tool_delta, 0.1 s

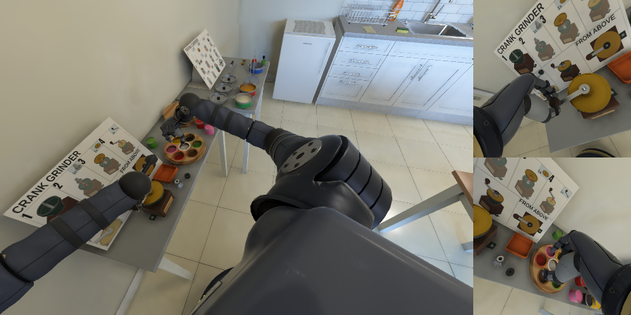R -253 540 514, 0 100 0, -95 0 32, 27, tips 15 17 124, 15 76 126, 7 43 74, -10 40 66, -21 40 59. L -346 573 245, 0 100 0, 98 0 -18, 17, tips 15 -30 124, 24 -62 126, 6 -62 125, -10 -41 57, -21 -41 52. Base. Camera 730, 0 78 62, 100 0 0

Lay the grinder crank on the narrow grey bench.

R501500499500500500499t500500500m500500500r500500500l500500500 L499500487500500500485t502478493i498512496m500508497r500500500l500500500 B500500500
